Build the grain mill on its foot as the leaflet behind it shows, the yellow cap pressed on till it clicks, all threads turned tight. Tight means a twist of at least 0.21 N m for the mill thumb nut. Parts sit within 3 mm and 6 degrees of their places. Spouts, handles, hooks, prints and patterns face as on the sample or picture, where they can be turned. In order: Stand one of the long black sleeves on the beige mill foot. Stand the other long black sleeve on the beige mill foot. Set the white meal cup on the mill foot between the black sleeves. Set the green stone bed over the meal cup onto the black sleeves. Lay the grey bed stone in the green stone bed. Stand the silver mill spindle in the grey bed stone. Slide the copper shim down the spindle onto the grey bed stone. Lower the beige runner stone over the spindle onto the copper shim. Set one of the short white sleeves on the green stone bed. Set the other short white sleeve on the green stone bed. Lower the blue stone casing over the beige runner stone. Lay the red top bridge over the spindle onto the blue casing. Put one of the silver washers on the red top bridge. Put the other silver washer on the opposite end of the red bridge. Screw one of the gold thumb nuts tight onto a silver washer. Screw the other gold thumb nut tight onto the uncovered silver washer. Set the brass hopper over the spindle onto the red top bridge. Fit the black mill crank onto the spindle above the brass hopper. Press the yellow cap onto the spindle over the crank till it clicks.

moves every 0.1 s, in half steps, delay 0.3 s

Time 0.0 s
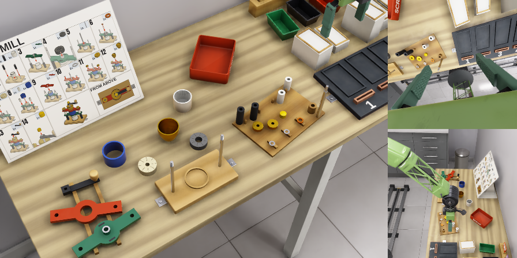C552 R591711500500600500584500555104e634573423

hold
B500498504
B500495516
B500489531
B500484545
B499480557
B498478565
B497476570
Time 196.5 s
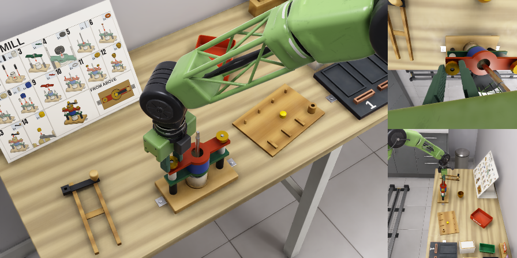C552 R487739413500600500578500563028e572602385

R500500500500582500500
R500500500500580500500
R500500500500580500500
R500500500500582500500
R500500500500582500500
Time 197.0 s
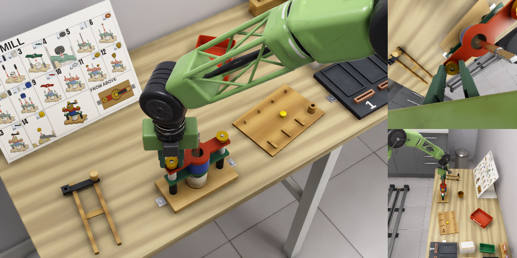C552 R487739413500600500600500491028e572602385

R500500500500582500500
R500500500500582500500
R500500500500582500500
R500500500500582500500
R500500500500582500500
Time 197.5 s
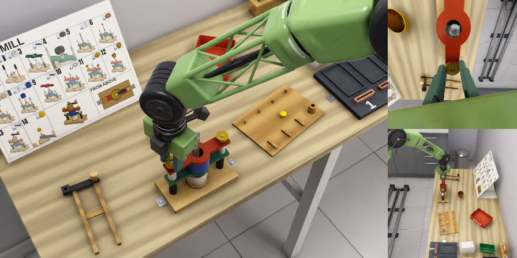C552 R487739413500600500565500424028e572602385

R500500500500570500500
R500500500500552500500
R500500500500530500500
R500500500500512500500
hold
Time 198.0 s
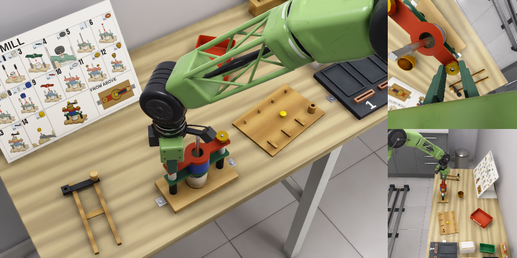C552 R487739413500600500500500400028e572602385

hold
R500500500500500500510
R500500500500500500508
hold
hold
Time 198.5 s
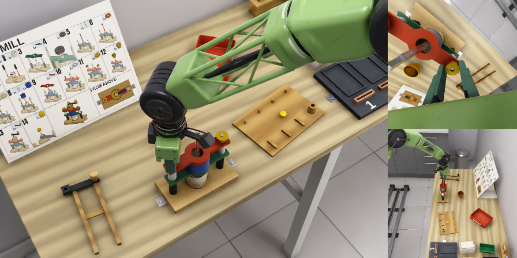C552 R487739413500600500491500400028e572602385

R500500500500492500500
R500500500500462500500
R500500500500434500500
R500500500500422500500
R500500500500418500500
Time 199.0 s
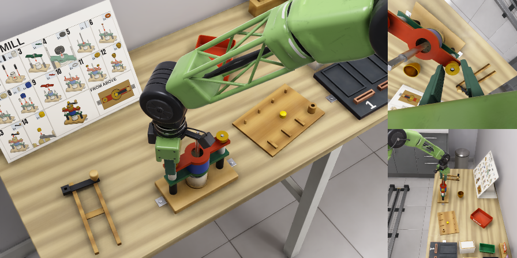C552 R487739413500600500497500400036e572602385

R500500500500418500500
R500500500500418500500
R500500500500418500500
R500500500500418500500
R500500500500418500500
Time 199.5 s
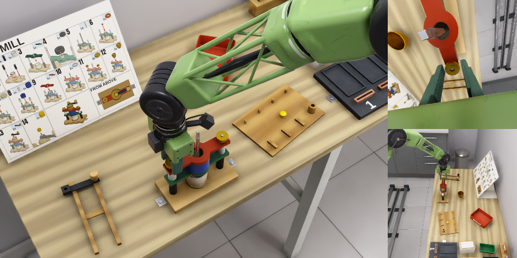C552 R487739413500600500565500424036e572602385

R500500500500418500500
R500500500500418500500
R500500500500418500500
R500500500500418500500
R500500500500420500500
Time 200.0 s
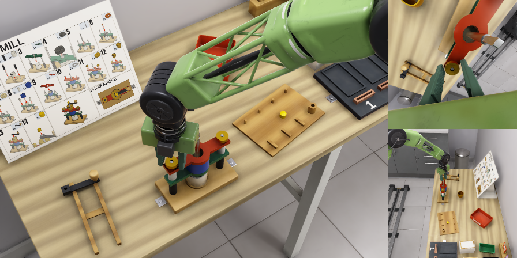C552 R487739413500600500600500492036e572602385

R500500500500420500500
R500500500500418500500
R500500500500418500500
R500500500500418500500
R500500500500418500500
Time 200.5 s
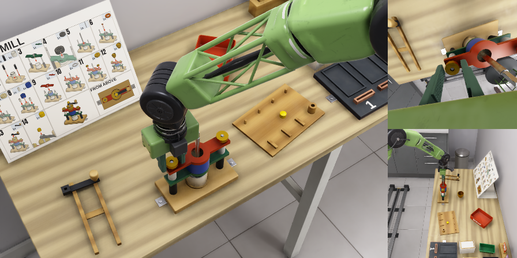C552 R487739413500600500577500563036e572602385

R500500500500418500500
R500500500502418500500
R500500500502418500500
R500500500500418498500
R500500500500418498500
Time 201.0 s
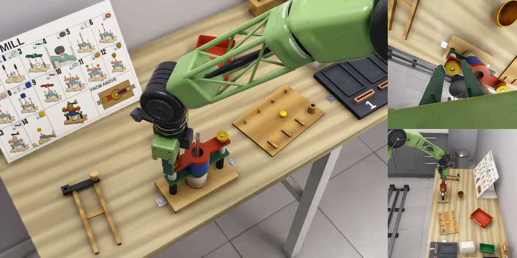C552 R487739413500600500511500599036e572602385

R500500500500420500500
R500500500500420500500
R500500502500418500500
R500500500500418500500
R502498500500418500500
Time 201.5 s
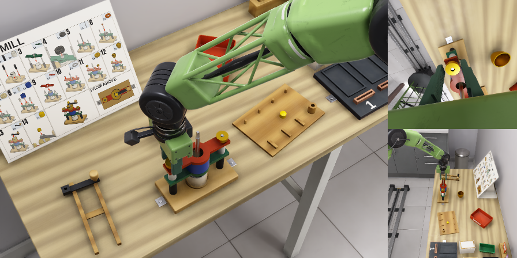C552 R487739412500600500439500579036e572602385

R500500500500418500500
R500502500500418500500
R500500500500418500500
R500500500500418500500
R500500500500418500500
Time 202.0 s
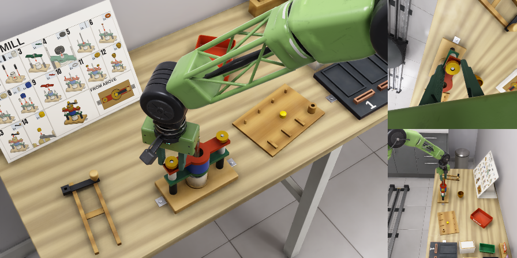C552 R487739413500600500401500514036e572602385

R500500500500418500500
R500500500500420500500
R500500500500432500500
R498502500500450500500
R498502500500472500500
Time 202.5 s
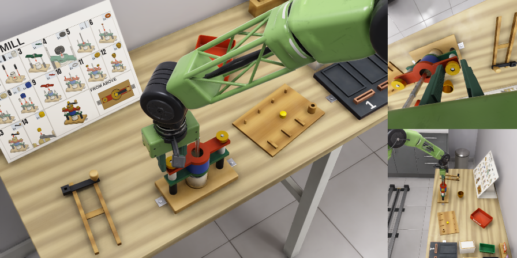C552 R487739413500600500420500441036e572602385

hold
hold
R500500500500500500464
hold
hold
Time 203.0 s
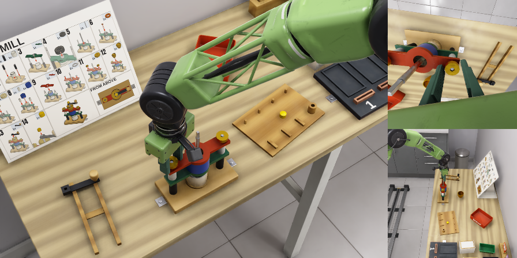C552 R487739413500600500442500418036e572603385

hold
hold
hold
R500500500500534500500
R500500500500568500500
